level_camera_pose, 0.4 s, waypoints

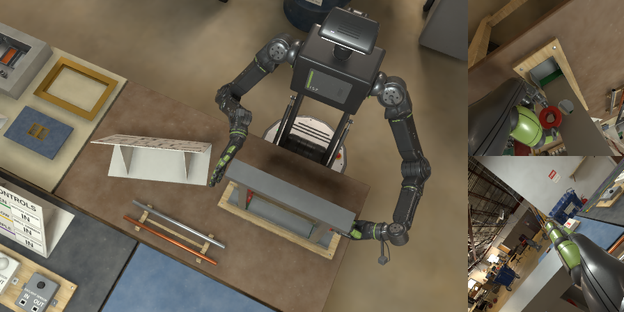R 22 1355 472, 47 -1 -88, -88 0 -47, 30, tips 56 104 74, 27 144 97, 4 154 102, -17 145 97, -39 121 88. L 373 1579 342, -95 -1 31, 1 -100 -1, 23, tips 15 -20 124, 15 -71 125, 7 -45 63, -10 -43 55, -22 -42 51. Base. Camera 1710, 0 93 37, 100 0 0
R505839368547499412412500453030t500500500i500500500m500500500r500500500l500500500 L593895336405499531501400499023t500500500i500500500m500500500r500500500l500500500 B500500500

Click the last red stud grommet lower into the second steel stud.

R508839367547499412412500453030l499502497 L590897332405499531501400500008t501489498i501510498r500501500l501501500
